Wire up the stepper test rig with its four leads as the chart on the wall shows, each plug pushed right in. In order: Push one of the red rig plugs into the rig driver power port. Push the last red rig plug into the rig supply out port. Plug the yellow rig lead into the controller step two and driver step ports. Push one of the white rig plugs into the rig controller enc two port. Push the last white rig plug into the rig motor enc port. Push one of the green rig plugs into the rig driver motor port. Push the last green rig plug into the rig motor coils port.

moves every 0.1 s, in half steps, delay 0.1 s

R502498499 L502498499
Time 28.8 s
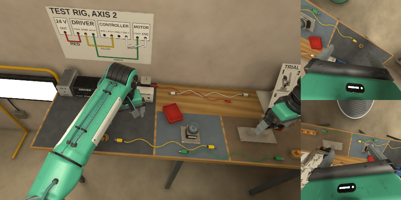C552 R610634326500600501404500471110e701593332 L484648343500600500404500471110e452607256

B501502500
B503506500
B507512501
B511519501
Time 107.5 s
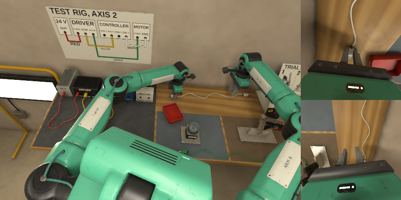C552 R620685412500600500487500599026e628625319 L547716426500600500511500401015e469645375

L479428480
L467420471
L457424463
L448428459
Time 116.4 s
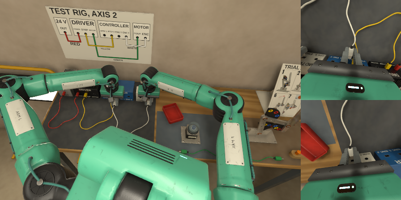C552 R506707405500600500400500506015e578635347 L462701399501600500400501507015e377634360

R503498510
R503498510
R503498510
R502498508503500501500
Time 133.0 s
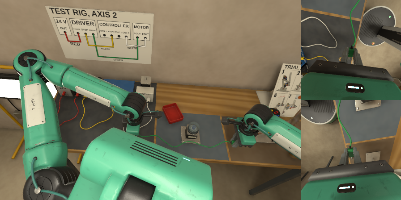C552 R600686336500600501506499600016e656626262 L492682343500600500492500400016e404613370

R373462517500484500500e461448607 L388482534498514501500
R369484519501482502500e450454613 L381492538500516500500
R366494521501480502500 L378496541500520500500
R370498528501478502500 L383500546501522502500
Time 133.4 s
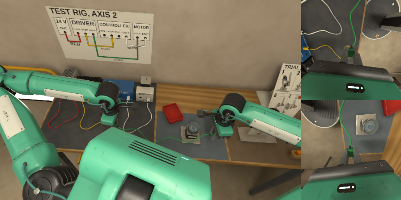C552 R572677340501600500493500600016e648615284 L466677352501600500480500402016e376618356

R375500541499472503500 L389500551501526502500
R384500559499466503500e410486615 L398500560501534502500e433536421
R392500573501458502500e407492606 L410500567499542503500e453526440
R402502586501452502500e406504597 L421500574501548502500e471520459
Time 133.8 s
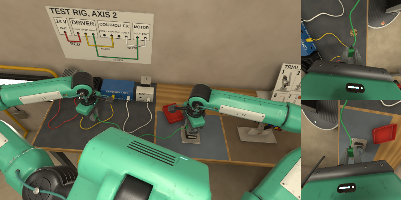C552 R549677348501600500475501597016e632609309 L446677362501600500463500407016e356628337

R409506593501448502500e406516588 L433504576501552502500
R410512592501444502500e405524579 L449510574501556502500
R408520589504438502500e402532574 L462518569500562500500
R408530577504436502500e404538566 L477528560500564500500
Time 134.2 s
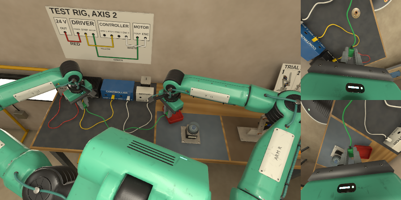C552 R526678370501600499437501577016e611611329 L430679380500600499427500431016e351632330

R408540568503434501500 L493536551503566501500
R411550562503434501500 L503544545503564501500
R418556558501436502500 L506554543500562500500
R430564555501444502500 L506562543500556500500
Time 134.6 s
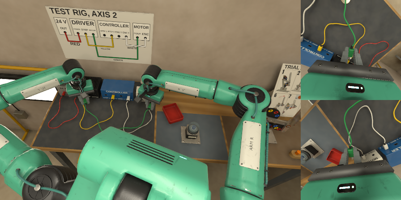C552 R506687384500600500408500539016e591620341 L428688391500600499404500472016e353633334

R447570552503454501500 L503566545500544500500
R467568550503468501500 L499564542502532499500e523508531
R479560547503478501500 L498556543502522499500
R492544542503488501500 L498538540502512499500
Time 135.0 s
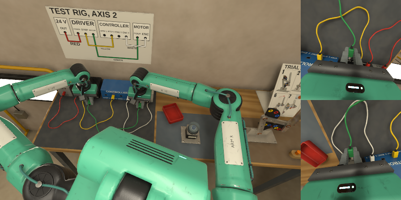C552 R495700394500600500401500512016e575631347 L428701400500600499400500500016e357635340

R502528538503492501500 L500524535501506502500
R504514535 L504510530
R505506527 L504504526
R503502517500500500500 L502500515502500499500
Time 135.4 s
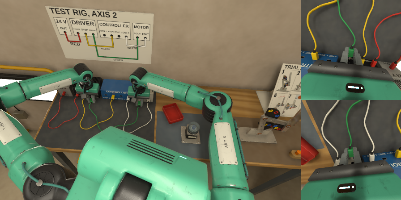C552 R494707403500600500400499506016e569637348 L428708409500600499400500506016e361636345

L500498504
hold
hold
hold
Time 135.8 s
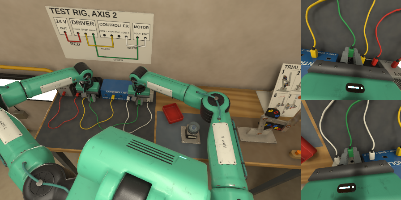C552 R494707405500600500400500506016e567638349 L428708410500600500400500506016e362636346

hold
R503498498 L503498498
R505498497 L505498497
R505498497
L502496496
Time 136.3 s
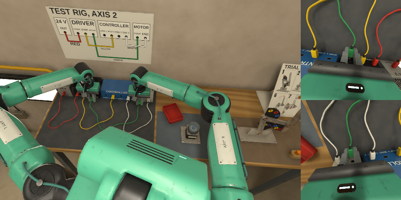C552 R494707405500600500400500506016e568638349 L428708410500600500400500506016e362636346

hold
hold
R502498499 L502498499
R502498503 L500496504
R502498508 L501496509
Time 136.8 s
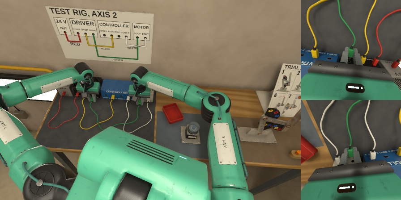C552 R495707405500600500400500506016e568638349 L428708410500600500400500506016e362636346

R502498508500502500500 L501496509
R502498508 L502498508
R502498508502500499500 L502498508
R502498508 L502498511503500501500
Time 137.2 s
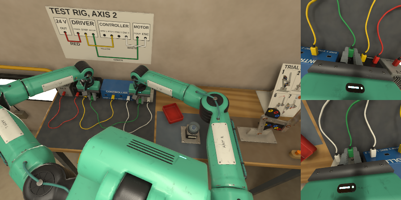C552 R495707408500600500400500507016e566638349 L428708413500600500400500506016e363636347

R501498509 L502498511
R504498511 L502496511
R503498512503500501500 L503496512
R504498514504500500500 L502496515
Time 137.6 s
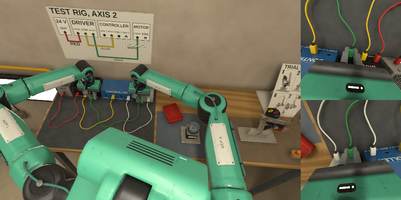C552 R495707409500600500400500506016e564639349 L429708415500600500400500506016e364636349

R504498514 L503496517504500500500
R504498519 L502498520
R503498521 L502498522
R504498519 L501496518
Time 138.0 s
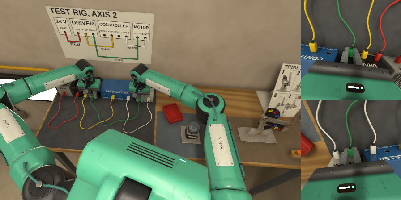C552 R495707411500600501400500506016e563639349 L429708416500600501400500506016e365637350

hold
hold
R501498506 L501498506503498501500
R501498497501500502510 L501498497500498500510
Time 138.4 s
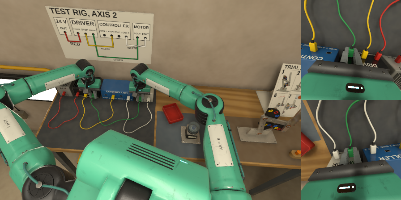C552 R495707411501600500400501506016e562640349 L429708416500600500400500506016e366637350

hold
L501498495
R500494493
R502492492 L500490493
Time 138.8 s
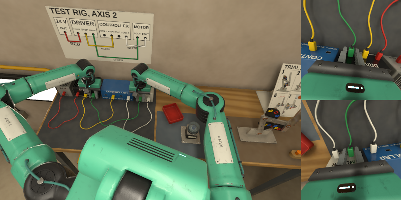C552 R495707412500600500400500506026e563639349 L429708417500600500400500506026e365637350

R502484492 L501482495
R501470490 L501470490
R501444478 L498444478e491482489
R505420462 L492420463e481472476
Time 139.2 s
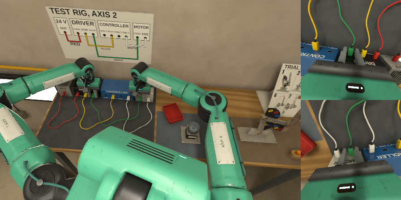C552 R495703410500600500400500506026e564637349 L429704415500600500400500506026e364636349

R513410439 L483410440
R518414420500500500540e556442485 L477414421500500500540
R521422406500500500540e559440482 L470424409500500500540
R524430398497500499530 L467430404498500501532
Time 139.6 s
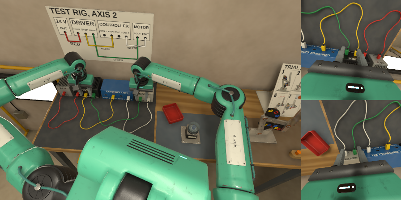C552 R497685396500600501400500506051e574626347 L424686402500600501400500506049e357631340

R524440402 L467440408
R522448415 L470448418
R516462440 L479464440
R510476462 L488476463
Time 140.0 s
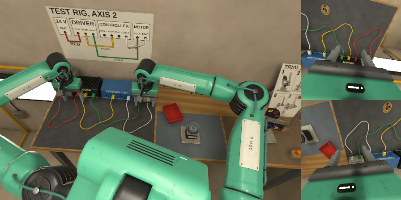C552 R502674377500600501400500506070e586616342 L417674384500600501400500506070e348633325

R505488481 L496490481
L500496493
hold
hold
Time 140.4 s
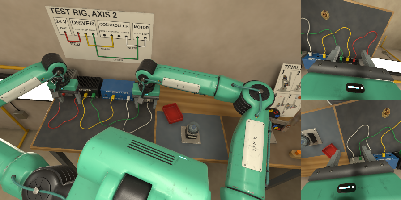C552 R502672374500600500400500506070e589614340 L416672381500600500400500506070e346634322

hold
hold
hold
hold
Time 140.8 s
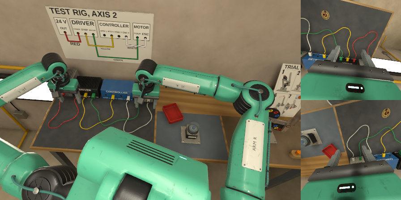C552 R502672374500600500400500506070e589614340 L416672381500600500400500506070e346634322

hold
hold
hold
hold
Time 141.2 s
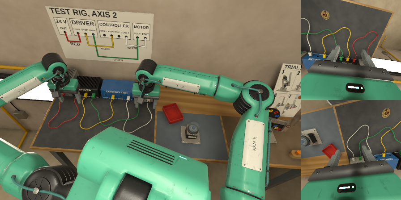C552 R502672374500600500400500506070e589614340 L416672381500600500400500506070e346634322

done
